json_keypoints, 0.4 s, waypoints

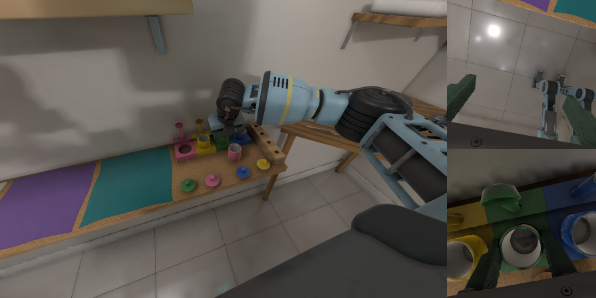R 647 -179 56, 35 0 -94, -2 -100 0, 47. L 353 352 240, 0 0 -100, 0 -100 0, 110. Base. Head -20 46. Camera 225 -28 441, 65 -24 -72, -35 -94 0
{"right": {"points": [604.9, -178.2, 168.8, 647.6, -144.9, 56.5, 646.5, -212.4, 56.4]}, "left": {"points": [353.4, 351.7, 359.5, 353.5, 286.7, 239.5, 353.4, 416.7, 239.6]}, "base": [0.0, 0.0, 0.000], "head": [-0.353, 0.800]}

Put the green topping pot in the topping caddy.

{"right": {"points": [605.0, -178.2, 168.8, 647.7, -137.4, 56.5, 646.3, -219.9, 56.4]}, "left": {"points": [353.5, 351.7, 359.5, 353.6, 286.7, 239.5, 353.5, 416.7, 239.6]}, "base": [0.0, 0.1, 0.000]}
